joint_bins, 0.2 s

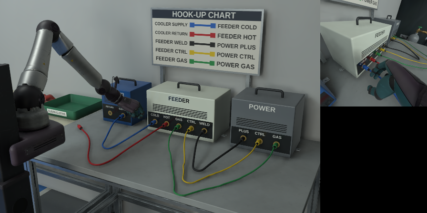R joints -26 51 -36 106 71 -9 20, 622 -98 929, 47 11 -88, 27 -96 3, 25, tips 14 27 124, 24 66 125, 6 67 125, -10 40 65, -22 40 58. Torso joints 734. Base. Camera -820 -1113 1547, 81 49 -31, 51 -86 -2

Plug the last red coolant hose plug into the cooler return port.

112 118 134 140 120 124 121 67 128 128 128 128 128 128 128 128 128 128 128 128 128 128 129 128 128 128 128
